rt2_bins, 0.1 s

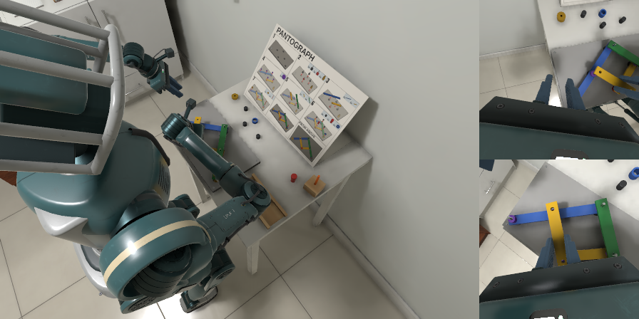R 306 200 68, 34 36 -87, 74 -67 1, 21. L 348 366 115, 45 -20 -87, -41 -91 -1, 27. Base. Camera 119 -406 928, 26 43 -87, 82 -57 -4

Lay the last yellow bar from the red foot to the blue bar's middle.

0 127 128 127 128 128 128 220 128 128 128 128 128 128 193 128 128 128
